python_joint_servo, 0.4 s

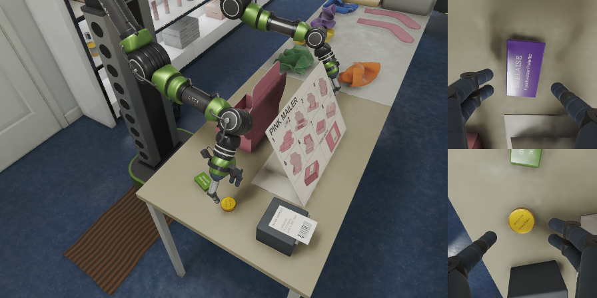R joints 8 26 61 -40 -85 -87, 620 -372 839, 5 -1 -100, 12 99 0, 67, tips 0 -43 146, 12 42 147, -12 42 147. L joints 7 28 53 15 -44 161, 693 268 815, -1 -5 -100, 100 -10 0, 75, tips 0 47 146, 12 -45 146, -12 -45 147. Torso joints 695. Base. Camera 935 -807 1597, -40 56 -73, 84 54 -5
right.servo_j([0.146, 0.459, 1.064, -0.702, -1.479, -1.524])
right.gripper.move(0.067)
right.move_thumb(0.000, -0.043, 0.146)
right.move_index(0.012, 0.042, 0.147)
right.move_middle(-0.012, 0.042, 0.147)
left.servo_j([0.122, 0.497, 0.933, 0.265, -0.765, 2.813])
left.gripper.move(0.075)
left.move_thumb(0.000, 0.047, 0.146)
left.move_index(0.012, -0.045, 0.146)
left.move_middle(-0.012, -0.045, 0.147)
torso.move(0.695)
base.move(0.000, 0.000, 0.000)

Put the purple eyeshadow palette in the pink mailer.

right.servo_j([0.146, 0.458, 1.066, -0.702, -1.479, -1.524])
right.move_middle(-0.012, 0.041, 0.146)
left.servo_j([0.126, 0.554, 0.725, 0.319, -0.619, 2.741])
left.gripper.move(0.076)
left.move_index(0.012, -0.046, 0.146)
left.move_middle(-0.012, -0.046, 0.147)
